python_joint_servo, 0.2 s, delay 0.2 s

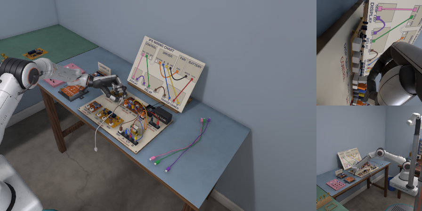R joints -29 60 70 -110 82 38, 794 110 877, 9 -89 -44, 99 3 14, 0, tips 22 63 153, 27 76 154, 9 64 89, -14 61 80, -31 60 72. Torso joints 502. Base. Camera 114 -591 1719, 62 42 -66, 63 -77 11
arm.servo_j([-0.512, 1.054, 1.227, -1.927, 1.430, 0.660])
arm.gripper.move(0.000)
arm.move_thumb(0.022, 0.063, 0.153)
arm.move_index(0.027, 0.076, 0.154)
arm.move_middle(0.009, 0.064, 0.089)
arm.move_ring(-0.014, 0.061, 0.080)
arm.move_little(-0.031, 0.060, 0.072)
torso.move(0.502)
base.move(0.000, 0.000, 0.000)

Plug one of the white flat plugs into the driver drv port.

arm.servo_j([-0.517, 1.075, 1.247, -1.947, 1.443, 0.682])
arm.move_thumb(0.029, 0.086, 0.138)
arm.move_index(0.032, 0.053, 0.140)
arm.move_ring(-0.014, 0.061, 0.079)
arm.move_little(-0.030, 0.059, 0.073)
torso.move(0.501)
